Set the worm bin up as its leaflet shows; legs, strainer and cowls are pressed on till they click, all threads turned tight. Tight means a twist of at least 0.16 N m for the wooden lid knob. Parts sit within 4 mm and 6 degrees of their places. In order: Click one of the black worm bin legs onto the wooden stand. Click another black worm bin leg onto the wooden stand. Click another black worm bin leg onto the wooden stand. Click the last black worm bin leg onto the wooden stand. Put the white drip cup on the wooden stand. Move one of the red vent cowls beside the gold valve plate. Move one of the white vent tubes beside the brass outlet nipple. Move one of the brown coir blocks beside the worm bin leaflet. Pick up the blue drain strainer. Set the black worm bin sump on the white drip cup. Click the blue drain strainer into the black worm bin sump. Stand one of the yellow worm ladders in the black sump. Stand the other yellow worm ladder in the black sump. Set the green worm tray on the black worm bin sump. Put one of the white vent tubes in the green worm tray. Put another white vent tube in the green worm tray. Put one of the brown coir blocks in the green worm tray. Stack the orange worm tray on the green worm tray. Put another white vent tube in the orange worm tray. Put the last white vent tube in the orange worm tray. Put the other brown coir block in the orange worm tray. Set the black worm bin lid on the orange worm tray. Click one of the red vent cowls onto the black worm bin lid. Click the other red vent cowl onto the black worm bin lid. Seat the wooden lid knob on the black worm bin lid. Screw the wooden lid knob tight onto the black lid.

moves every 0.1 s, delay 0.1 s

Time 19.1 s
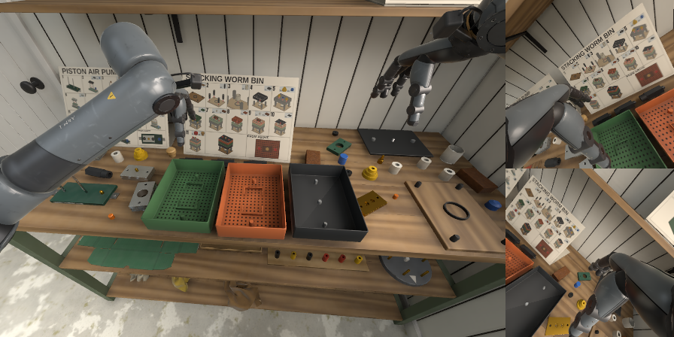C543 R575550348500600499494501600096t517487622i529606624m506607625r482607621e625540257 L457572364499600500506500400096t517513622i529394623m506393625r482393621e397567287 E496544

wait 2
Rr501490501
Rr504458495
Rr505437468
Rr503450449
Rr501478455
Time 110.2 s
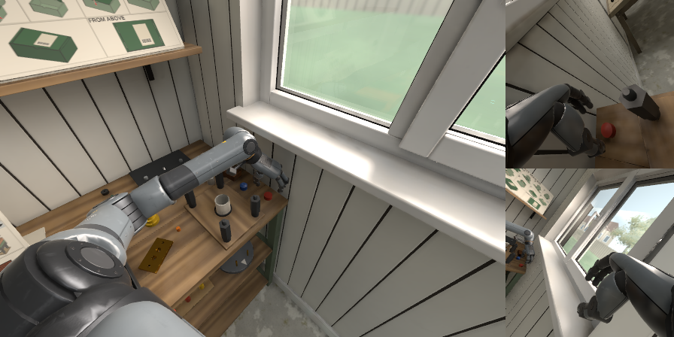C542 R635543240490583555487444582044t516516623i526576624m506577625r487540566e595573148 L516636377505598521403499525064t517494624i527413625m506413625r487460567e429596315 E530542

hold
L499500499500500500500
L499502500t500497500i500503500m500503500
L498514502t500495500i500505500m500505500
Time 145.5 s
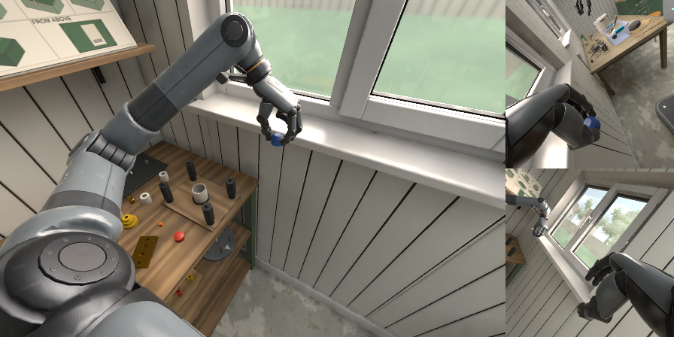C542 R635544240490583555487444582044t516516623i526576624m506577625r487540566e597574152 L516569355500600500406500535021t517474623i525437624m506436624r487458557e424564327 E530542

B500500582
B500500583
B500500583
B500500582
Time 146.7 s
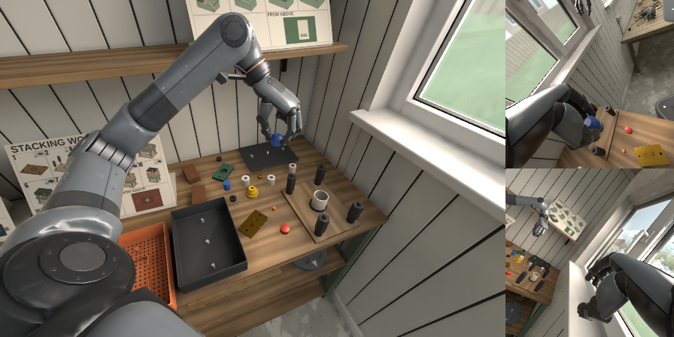C541 R635543240490583555487444582044t516516623i526576624m506577625r487540566e597573150 L516569355500600500406501535021t517474623i525437624m506436624r487458557e426564327 E530542

B500500527
R500500499 L501499499 B500500518
R500500498 L501499499 B500500509
L502500499t505471490i499516494r500499500
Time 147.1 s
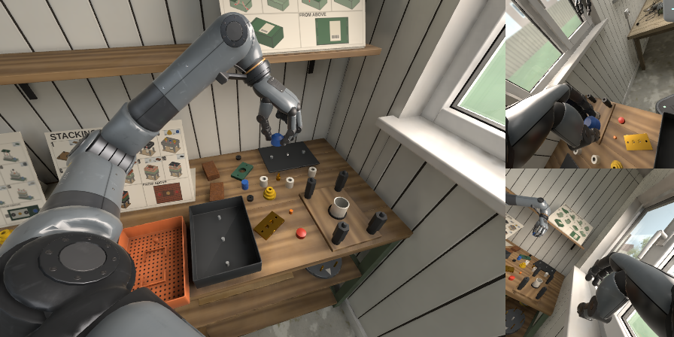C542 R635543240490583555487444582044t516516623i526576624m506577625r487540566e596574149 L516569354500600500406501535021t517474623i525437624m506436624r487458557e428564328 E530542

hold
hold
hold
hold
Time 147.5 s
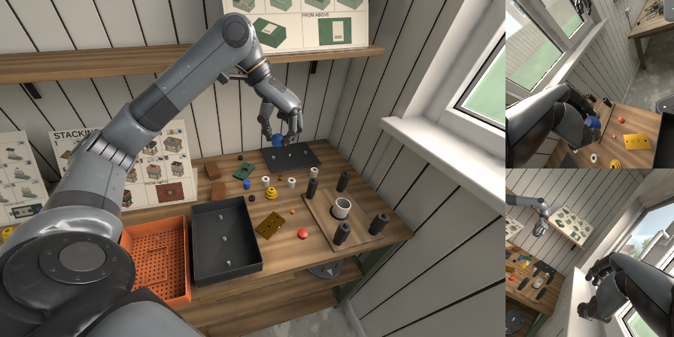C542 R635543240490583555487444582044t516516623i526576624m506577625r487540566e595574149 L517569354500600500406500535021t519474623i525437624m506437624r486457557e428564329 E530542

R496483501500500501500t501503501i500498501m500497500
R491467503500499504500t501505501i500496501m500495500
R478457509499498512500i500496500m500495500e514477506 Lt502470489
R465456514499497521500t500505500i499494500m500495500e511476504
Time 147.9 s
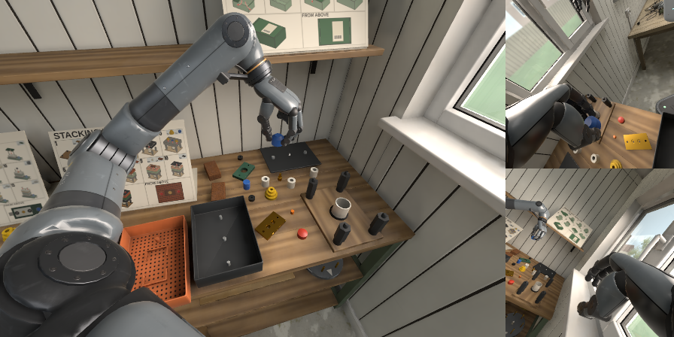C541 R632534241485582555489443582037t517520624i526574625m506573625r487540566e599568150 L517569354500600500406500535021t519474623i525437624m506437624r486457557e428564329 E530542

R454464518497495529500t500503499i500497499m500499499e507481502
R451476518495493534500t501513497i499493498m500494498r500500499e505488503
R459484516493493536500t500502500i500498500m500499500r500500501e506495506
R471491514490493535500t501509498i500495499m500495499r500500499e509503510
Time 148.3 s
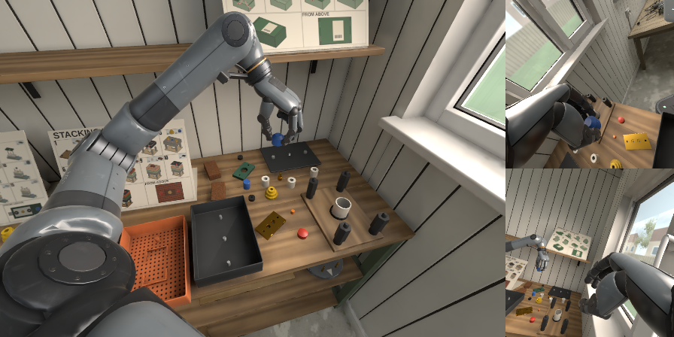C542 R612520248447570548507448585023t517528622i525567624m506568623r487540566e603562152 L517569354500600500406500535021t518474623i525437624m506437624r486457557e428564329 E530542

R482497515486492534500t499496501i500502501m500501501r500500501e514506517
R486500517483491532500e516505520
R487502521481491529500e517503523 Lt502471489
R485505525479490526500e517500524
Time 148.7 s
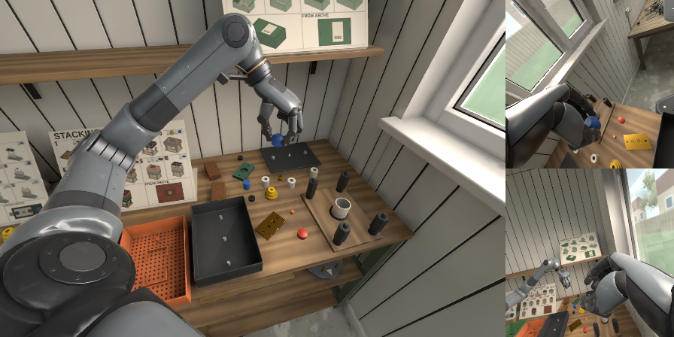C541 R602518254414544527517475595025t517526623i525568624m506568624r487540567e609563161 L516569354500600500406500535021t518474623i525437624m506437624r486457557e428565329 E530542

R482510529479490521500e516496524
R481519533479490517500t500499500e516499527
R481532535480492512500e514509528
R481545536481494508500e511520529
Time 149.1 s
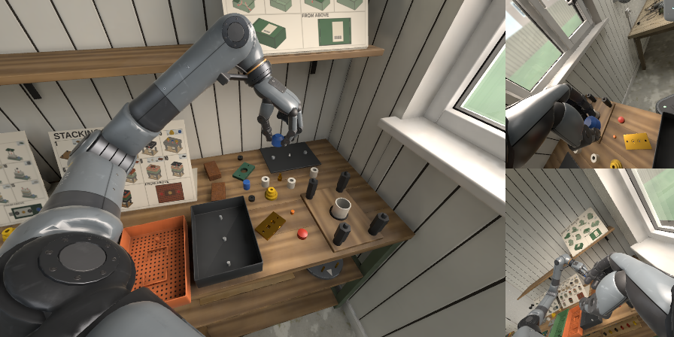C541 R594523266402520502504510599027t517525623i525569625m506569624r487540567e616563172 L517569354500600500406500535021t518474623i525437624m506437624r486457557e428565329 E530542

R483556535483497503500e506534529
R485561532486500499500e501533521 Lt501471490
R486560527490502496500e499516509
R488558523492502493500
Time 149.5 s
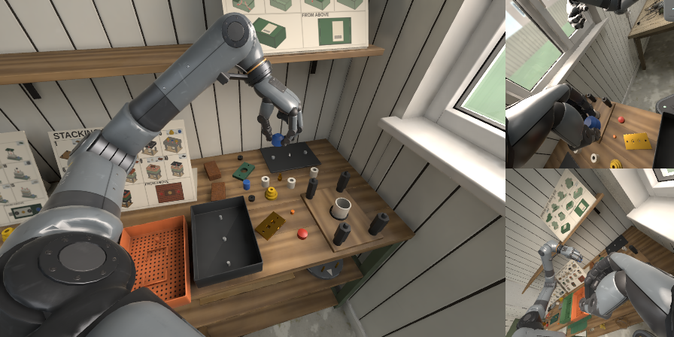C542 R587547280401515493499533594027t517525623i525569625m506569624r487540567e618574181 L516569354500600500406500535021t517474623i525437624m506436624r486457557e428564328 E530542

R489554521493502492500
R488552522493502491500
R484553523493502489500
R481554524493501488500
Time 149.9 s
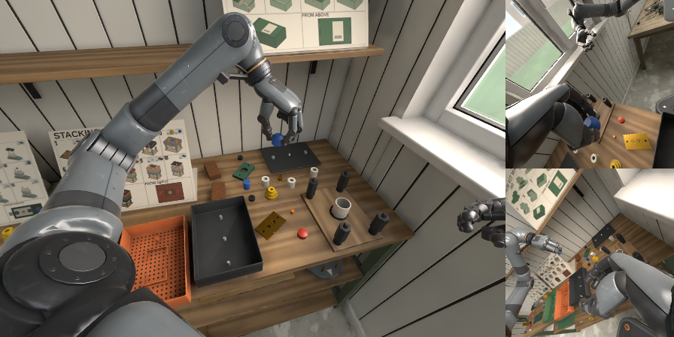C541 R582570290403525492504544590027t517525623i525569625m506569624r487540567e619574185 L517569354500600500406500535021t516474623i525437624m506436624r486457557e428564329 E530542

R477553525493498487500
R473550526493497486500
R468549527492496484500
R463548527492496483500
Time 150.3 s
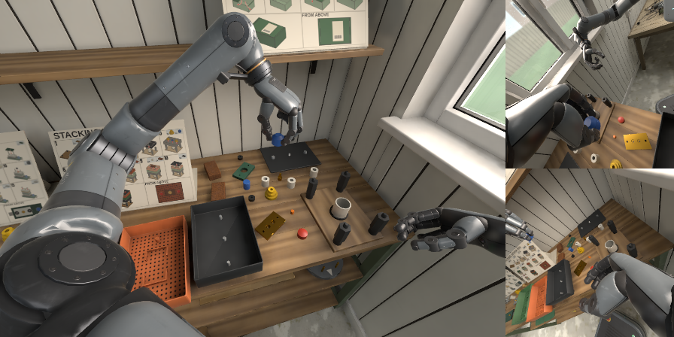C541 R569596302412543483510555583027t517525623i525569625m506569624r487540567e621576200 L517569354500600500406500535021t516474623i525437624m506436624r486457557e428564329 E530542

R457546528492496482500
R450544529492496481500
R444538528493497479500
R439532526494500477500
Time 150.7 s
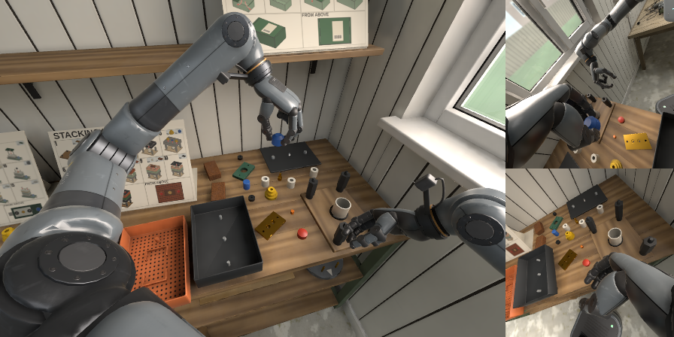C542 R549616313427562470521562576027t517525623i525569625m506569624r487540567e617581226 L517569354500600500406500535021t516474623i525437624m506436624r486457557e428564329 E530542

R437522523496504476500
R437512520499507476500
R439503519499513477500
R442496520498519480500e448484561
